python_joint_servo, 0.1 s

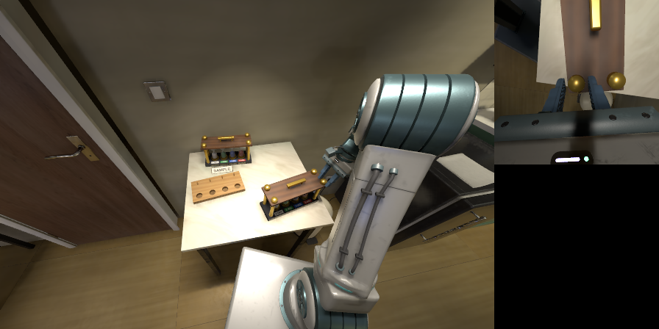R joints -9 21 -27 113 22 64 -155, 457 -52 159, -17 23 -96, 82 57 -1, 33. Torso joints 503. Base. Head 13 48. Camera 1 167 693, 65 15 -74, 22 -98 0
arm.servo_j([-0.165, 0.370, -0.478, 1.968, 0.377, 1.111, -2.701])
arm.gripper.move(0.033)
torso.move(0.503)
base.move(0.000, 0.000, 0.000)
head.move(0.219, 0.836)

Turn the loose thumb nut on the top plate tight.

arm.servo_j([-0.216, 0.330, -0.492, 2.013, 0.327, 1.017, -2.644])
